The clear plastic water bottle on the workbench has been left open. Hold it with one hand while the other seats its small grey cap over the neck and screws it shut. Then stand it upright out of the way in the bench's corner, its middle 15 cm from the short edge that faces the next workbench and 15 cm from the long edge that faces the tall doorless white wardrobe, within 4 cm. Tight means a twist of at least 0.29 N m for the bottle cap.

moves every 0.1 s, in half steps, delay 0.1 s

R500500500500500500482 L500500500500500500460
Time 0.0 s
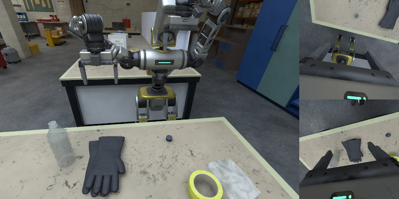C531 R451565388500600500599500516110e410520447 L530535411500600500401500484110e582497459

R498502498498494502500 L500504498500494500460
R495506495494484501500 L499512494500486500460
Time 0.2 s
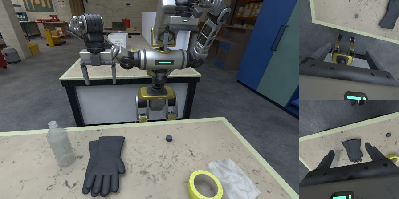C531 R451565388500600499598500518092e410520447 L530535411500600500402500482074e582497459

R489514490486470502500 L498526486500470500478
R482520485479452505500 L495542477500452500500
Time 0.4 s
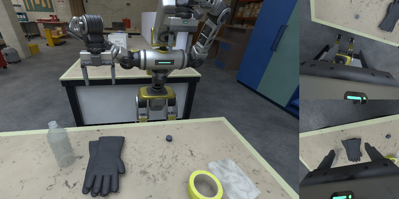C531 R449566387499600494596502528092e408522448 L530538410500600500404500471052e581497459

R478524483474440508500 L494550471500442500500e497510481
R477528480473436508500 L497554469500438500500e502516472
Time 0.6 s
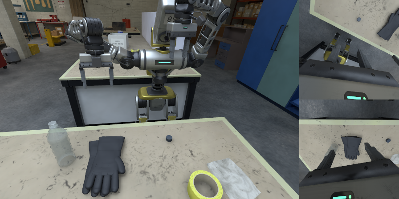C531 R447569385499599484587509549092e404527450 L530543407500600500413500451052e580498457

R477528480470436510500 L497556469500438500500e500516474
R479526481472436512500 L497554469500436500500e493512479
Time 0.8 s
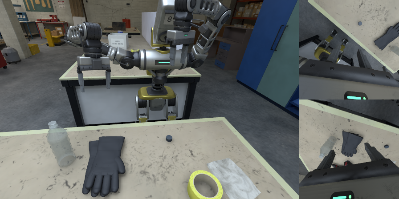C531 R445572383501596473572518567092e399534452 L529549403500600500427500432052e580500454

R479524481471438518500 L497554469500436500500e494514475
R477526480470442526500 L497554469500436500500e491514476
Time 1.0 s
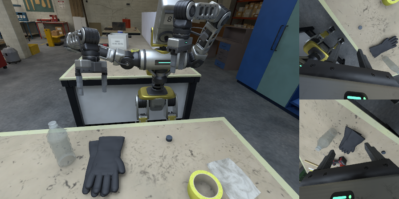C531 R442575381503593463552530580092e396542454 L529555400500600501446500416052e579501451

R477526480469442530500 L497556469498436500500e482512483
R476524482471442532500 L494556471498436500500e487516480
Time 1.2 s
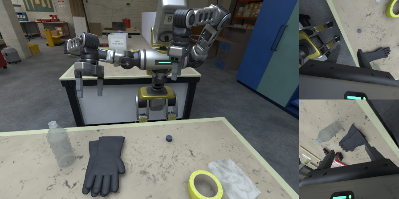C531 R440578378502588453529545584092e393551456 L529562396500600500468500405052e578503449

R476524482471444534500 L496554473500436500500e490518474
R479524481470446536500 L498556471500436500500e494522473
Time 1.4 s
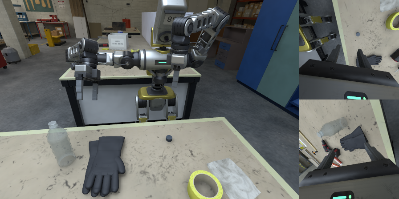C531 R437580377502582443505557582092e392563458 L528568393500600500493500400052e576505446

R476524482472450540500 L496556473498436500500e494522473
R476522484471454546500 L495556477498436500500e494524473
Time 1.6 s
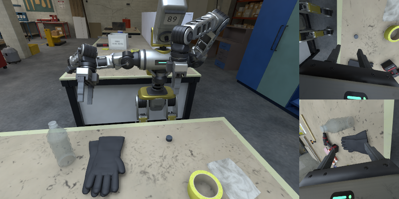C531 R434583374503576435480564574092e392575460 L528574390500600500517500401052e576508443

R476522482470456550500 L497556479500436500500e496526473
R476524482470456550500 L499558478500436502500e498530471
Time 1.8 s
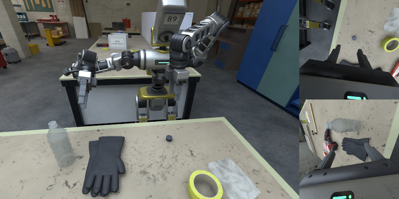C531 R432586373501568427456566561092e394584463 L527581388500600500541500409052e575511440

R476522482470458552500 L498564475500436502500e499536467
R476522484472462554500 L497574477500436500500e495540465
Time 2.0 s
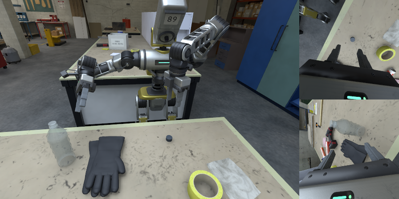C531 R429588371501559419435562544092e396593468 L527588385500600500562500421052e575515436

R478522485473468557500 L497580477500436500500e497546463
R478522485473472561500 L497582479498436500500e502552462
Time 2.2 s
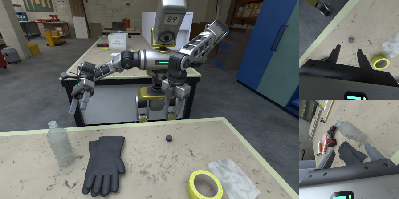C531 R427590369500550414418550529092e398597473 L527597383500600500579500439052e574520432

R478520487473476559500 L497578481498440500500e499550467
R480518487476478555500 L496572483500444500500e500550472
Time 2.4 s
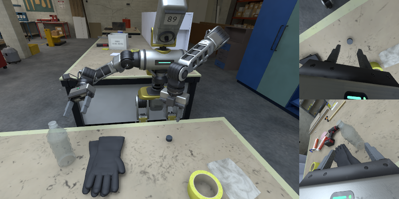C531 R424593367498541409407532516092e400600478 L526606380500600500591500459052e574525428

R483516489479482547500 L498562488500452500500e502546476
R487512492482486538500 L499550492500462500500e503538482
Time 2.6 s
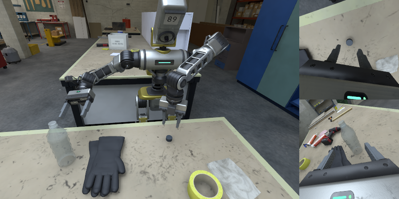C531 R422595366498533406401514507092e400601482 L526613379500600500597500477052e574531425

R491508495488490527500 L501536496498472500500e504528486
R494506497494494515500 L500522498498482500500e505518491
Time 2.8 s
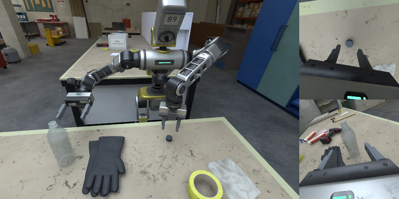C531 R421596365498528404400503503092e401601484 L526617378500600500599500488052e575534424

R496504497497496508500 L500510498500490500500
hold
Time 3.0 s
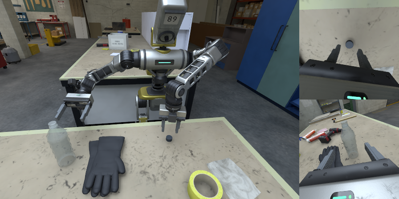C531 R421596365499526404400500501092e401600485 L526619378500600500600500492052e575535423

hold
R502498498 L500502502
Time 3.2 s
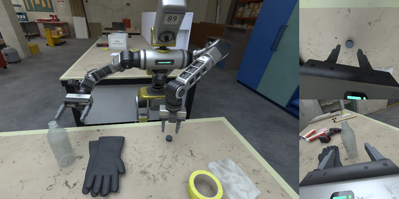C531 R421596365499526403400500501092e401600485 L526619378500600500600500493052e575535423

R502502484 L500508500
R501508468 L500516500
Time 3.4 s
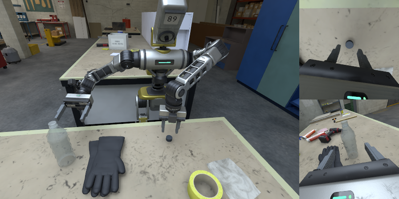C531 R421596364499526403400500501092e400600483 L526619378500600500600500493052e575536423

R498514447 L500526498
R500518433 L500532498
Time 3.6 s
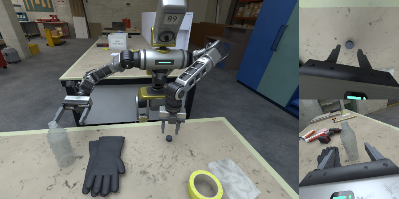C531 R421598358499526403400500501092e399599478 L526622378500600500600500493052e575537422

R500520429 L502532498
R500520433 L502532500500502500500e505526493
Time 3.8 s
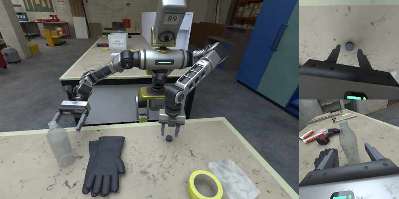C531 R421600350499526403400500501092e399598471 L526626378500600500600500493052e575539422

R498516443 L500528500e507530491
R499512453498500500500 L500522498e505524493
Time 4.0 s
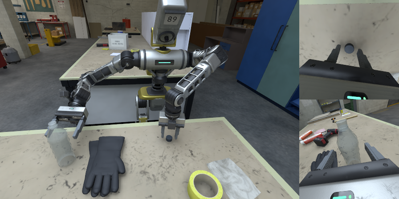C531 R421602344499526403400500501092e399598465 L526629378500600500600500492052e575543421

R500508470 L500514498
R501506482 L500508500
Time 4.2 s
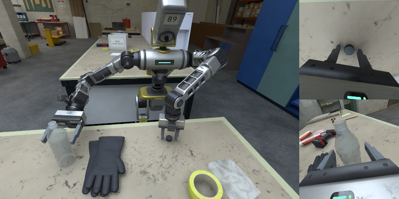C531 R421603340499525403400500501092e400599461 L526631378500600500600500492052e576544420

hold
R500502498
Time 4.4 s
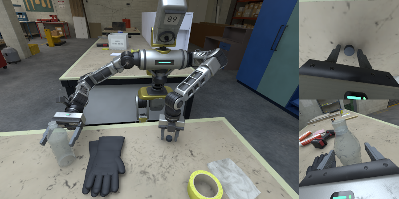C531 R421603339499525403400500501092e400599460 L527631378500600500600500492052e576544420

L500500500
hold
R500500500500500500466 L500500500500500500460
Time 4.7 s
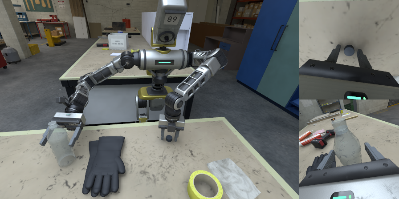C531 R421603339499525403400500501092e400599460 L527631378500600500600500492052e576545420

L500500500500500500460
R500496500 L500498500500500502460
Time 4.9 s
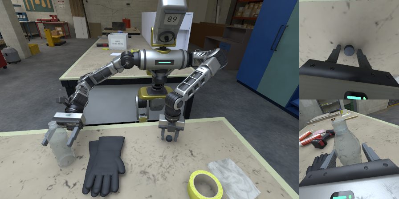C531 R421603339499525403400500501063e400599460 L527631378500600500600500492029e576545420

R504480501500498500500 L500482500500498502490
R514460504500494500500 L500462500500496500490
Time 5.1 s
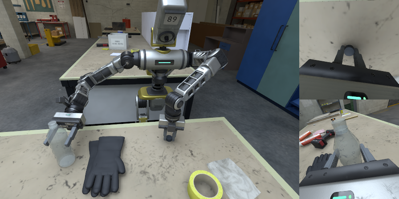C531 R421602339500526403400500500063e400598460 L526630378499600500600501492028e576544420

R537440510502488500500e479454493 L502434500500490500490
R566432516502482500500e481450489 L504410501502482500500
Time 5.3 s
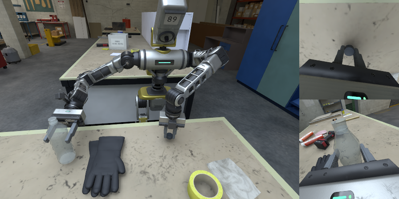C531 R425596340504526404400500496063e398593459 L527623378499600500600501496028e577540422

R594454522500478500500e492470487 L508392499502472500500
R611484529500476500500e504500486 L510386499500464498500
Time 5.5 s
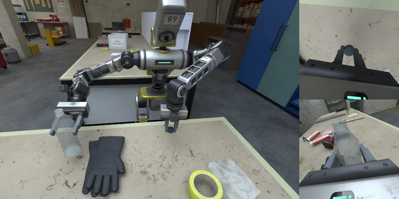C531 R435590342511526404401500488063e396589458 L527611378499600500600501506028e578533424

R619498530500474500500e511518481 L512388498500456498500
R621500530500474500500e516524474 L514394498500452500500
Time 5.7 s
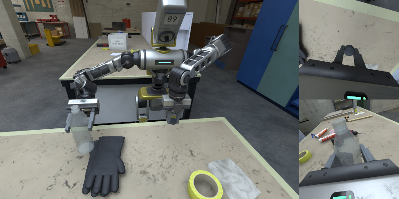C531 R448589345521526406402500479063e398591456 L529598377500600500597500523028e579527427

R621500530500476500500e523528467 L518400499500446500500
R619500530500476500500e530532464 L519408497500442500500
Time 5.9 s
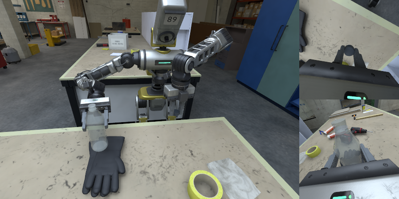C531 R461589349529526408405500470063e400594452 L531587377500600500591500542028e579522431

R619502530500476500500e536536459 L521422497500440500500
R619502530500474498500e543540458 L521436497502438500500
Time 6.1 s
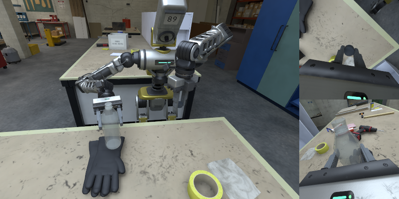C531 R475590352537526411408500461063e404598448 L533578377500600499579501562028e579518433

R619504532500474498500 L523448497502436500500
R619508532500476500500 L523458497500438500500
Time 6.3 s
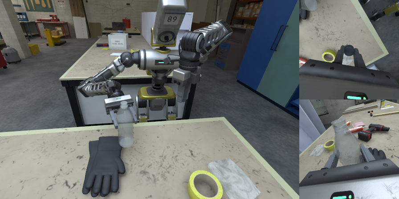C531 R488590356546526415412500452063e410603443 L535572377499600500561500579028e578516435

R619508532500476500500 L523470497500440500500
R619508532500474500500e563534459 L523482497500440500500e510496503
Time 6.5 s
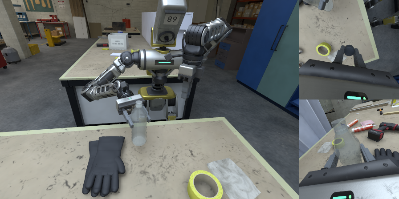C531 R501591359553526420417500445063e416607438 L538568377499600500541500591028e578514437

R617512532500474500500e568534464 L521492497500444500500
R616514533500476500500e568528466 L521498497500450500500e512500500
